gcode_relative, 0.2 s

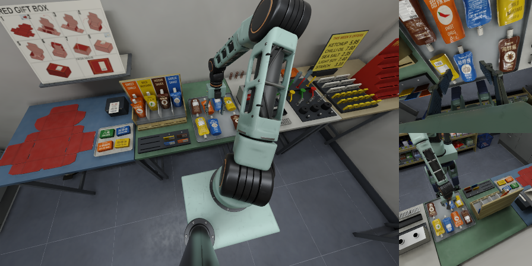R 478 -78 104, -23 1 -97, -3 -100 0, 80. Base. Camera -15 121 757, 49 -10 -87, -20 -98 0

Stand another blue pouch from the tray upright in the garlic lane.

G91 G1 X-7.7 Y-0.1 Z-9.6 A0.3 B4.9 C0.0 S77.4
